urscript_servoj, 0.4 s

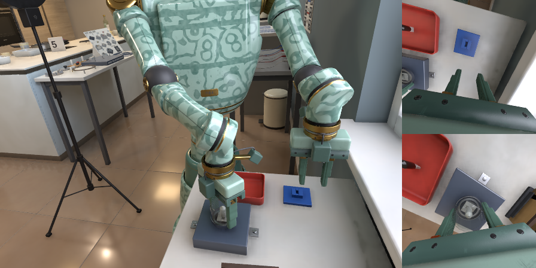R joints 50 -17 -21 40 150 105 -125, 539 -11 52, 0 1 -100, 88 48 1, 57. L joints 40 12 -24 80 76 -138 57, 516 203 108, -1 0 -100, 29 96 0, 36. Torso joints 374. Base. Camera 978 -44 490, -89 0 -46, 5 100 -9
servoj([0.8742, -0.3016, -0.3584, 0.6961, 2.6252, 1.8296, -2.1888]) # right
rq_move(122) # right
servoj([0.6955, 0.2073, -0.4107, 1.3890, 1.3297, -2.4111, 0.9987]) # left
rq_move(172) # left
set_torso([0.374])
set_base([0.000, 0.000, 0.0000])

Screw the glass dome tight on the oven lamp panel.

servoj([0.8615, -0.3681, -0.1682, 0.6809, 2.4371, 1.8233, -1.3422]) # right
rq_move(140) # right
servoj([0.6964, 0.2069, -0.4112, 1.3871, 1.3284, -2.4096, 0.9975]) # left
set_base([0.000, 0.000, -0.0002])
